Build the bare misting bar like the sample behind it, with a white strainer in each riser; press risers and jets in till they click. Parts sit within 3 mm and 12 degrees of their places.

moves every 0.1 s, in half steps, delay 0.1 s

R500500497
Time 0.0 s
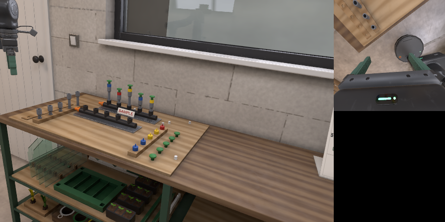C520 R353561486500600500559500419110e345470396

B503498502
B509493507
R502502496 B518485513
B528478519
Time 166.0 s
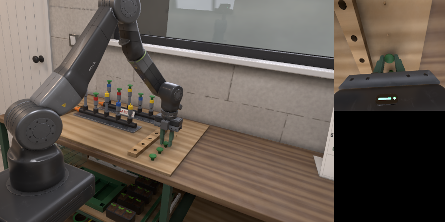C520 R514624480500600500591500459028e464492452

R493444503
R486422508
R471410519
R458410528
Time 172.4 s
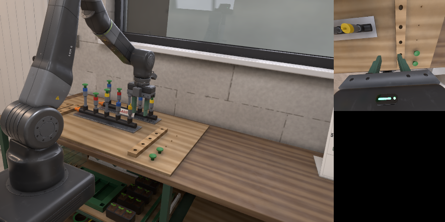C520 R484596488499600500591501459046e436475438

R568550433
R566554434
R561556438
R552554448
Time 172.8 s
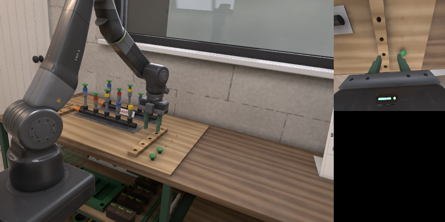C520 R499608474499600500591501459046e447479439

R541548457
R526536470
R515522483
R506508493
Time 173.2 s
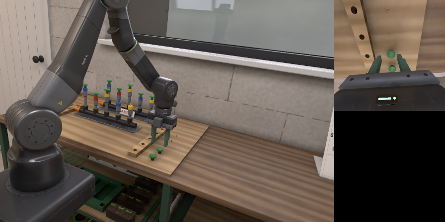C520 R507617466499600500591501459046e458483441

hold
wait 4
R496498500
hold
R496500502
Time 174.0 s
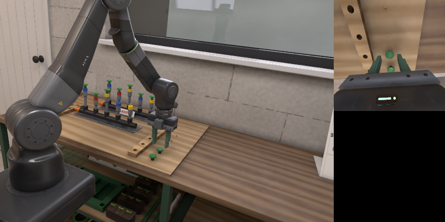C520 R507618466500600500591500459046e459484442

hold
hold
R499516498
R500532496
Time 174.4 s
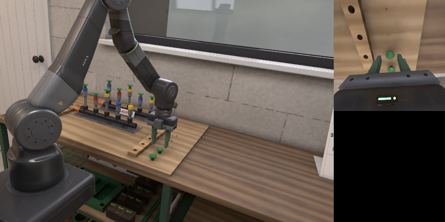C520 R507618466500600500591500459046e459484442

R500532496
R499520498
R499508498
hold
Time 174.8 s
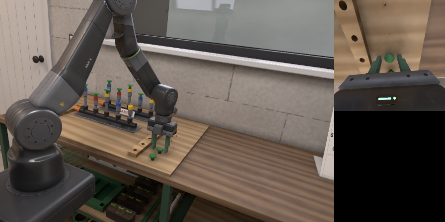C520 R507624466500600500591500459046e462487445

hold
R497498499500500500478
hold
hold
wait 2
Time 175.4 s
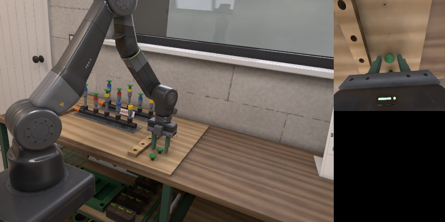C520 R507624466499600500591500459040e462487445

hold
R497498499
R497486499
R498470501
R493446505
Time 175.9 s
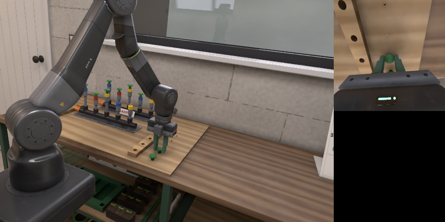C520 R507623466499600500591500459028e462487445

R488426512
R474416526
R462416539
R451424553
